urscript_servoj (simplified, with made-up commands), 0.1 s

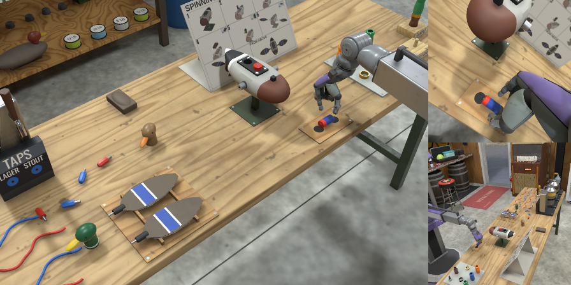R joints -9 93 190 5 -78 -3, 734 139 69, -38 -1 -93, 90 21 -37, 21, tips 15 20 122, 16 76 123, 7 36 87, -8 32 78, -18 32 70. Torso joints 585. Base. Camera -121 933 1043, 64 -30 -71, -44 -90 -1
servoj([-0.1523, 1.6173, 0.190, 0.0828, -1.3573, -0.0464])
rq_move(197)
set_thumb([0.015, 0.020, 0.122])
set_index([0.016, 0.076, 0.123])
set_middle([0.007, 0.036, 0.087])
set_ring([-0.008, 0.032, 0.078])
set_little([-0.018, 0.032, 0.070])
set_torso([0.585])
set_base([0.000, 0.000, 0.0000])

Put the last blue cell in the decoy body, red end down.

servoj([-0.0899, 1.6073, 0.185, 0.2556, -1.3376, -0.0712])
set_ring([-0.008, 0.031, 0.078])
